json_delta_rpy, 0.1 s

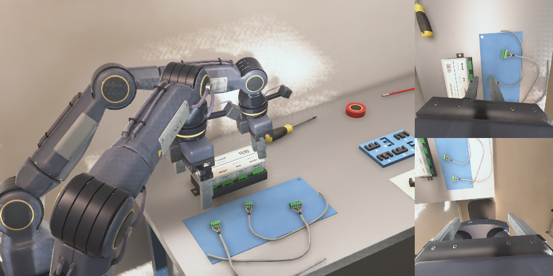R 372 -63 1167, 0 0 -100, 0 -100 0, 110. L 652 156 1000, 11 -2 -99, -15 -99 0, 25. Camera 44 -860 1892, 34 74 -58, 89 -45 -5

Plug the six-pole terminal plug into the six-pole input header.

{"left": {"position": {"x": 10.0, "y": -15.0, "z": -11.9}, "rotation": {"roll": -0.2, "pitch": -0.2, "yaw": -0.4}}}
